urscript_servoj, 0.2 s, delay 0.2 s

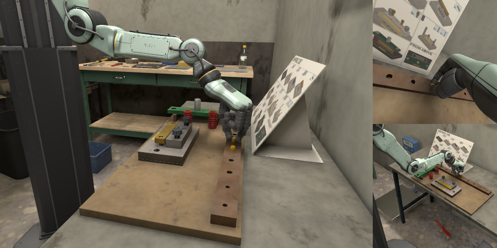R joints -51 25 60 -16 -49 25, 520 508 59, 3 2 -100, 84 54 4, 0, tips 19 43 149, 22 69 150, 8 53 81, -13 49 73. Torso joints 839. Base. Camera 1065 107 321, -86 39 -33, 41 91 2
servoj([-0.8925, 0.4326, 1.0526, -0.2728, -0.8490, 0.4347])
rq_move(255)
set_thumb([0.019, 0.043, 0.149])
set_index([0.022, 0.069, 0.150])
set_middle([0.008, 0.053, 0.081])
set_ring([-0.013, 0.049, 0.073])
set_torso([0.839])
set_base([0.000, 0.000, 0.0000])

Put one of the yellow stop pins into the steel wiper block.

servoj([-0.8927, 0.4241, 1.1149, -0.2612, -0.9000, 0.4166])
set_thumb([0.020, 0.054, 0.146])
set_index([0.023, 0.058, 0.147])
set_middle([0.008, 0.053, 0.077])
set_ring([-0.013, 0.050, 0.069])
set_base([0.000, 0.000, -0.0001])
